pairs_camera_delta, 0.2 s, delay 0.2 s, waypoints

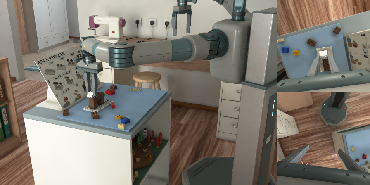R 275 -387 1964, 2 93 36, -72 26 -64, 128. L -244 -1 1602, 2 93 36, -87 -16 47, 30. Camera 685, -2 -93 -36

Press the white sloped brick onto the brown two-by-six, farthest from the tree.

R: position x=+0 y=+0 z=+1 rotation rx=+0.0 ry=+0.4 rz=+0.2 | L: position x=-3 y=+4 z=+5 rotation rx=+0.2 ry=+0.2 rz=+0.1 grip=-29
